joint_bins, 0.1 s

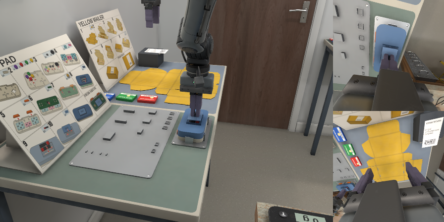R joints -9 -7 13 111 -25 -102 10, 370 -268 257, 0 0 -100, 0 -100 0, 94. L joints 2 43 -79 100 -18 -57 8, 107 172 69, -1 0 -100, -100 0 1, 5. Torso joints 743. Base. Camera 9 964 470, 21 -87 -45, -97 -24 0

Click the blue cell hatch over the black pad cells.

128 128 128 128 128 128 128 255 129 128 127 127 129 129 126 12 128 128 128 128
